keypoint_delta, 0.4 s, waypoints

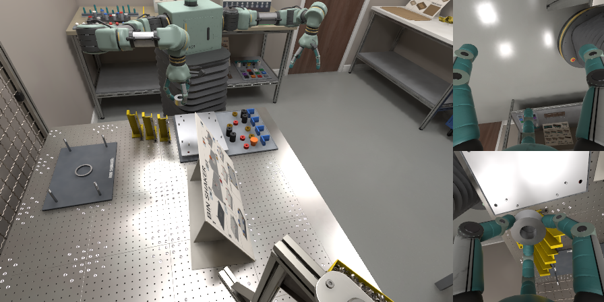R -157 567 904, 0 100 0, -51 0 -86, 43, tips 0 -29 146, 25 15 146, -26 15 146. L 436 552 1282, 0 100 0, -84 0 -54, 142, tips 0 82 147, 71 -41 147, -71 -41 147. Base. Camera 767, 4 69 72, 100 -6 0

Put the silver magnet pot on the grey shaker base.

R406491427505500473492499524t500521491i475483486m527485486 L500500500501501500501501500 B500499501
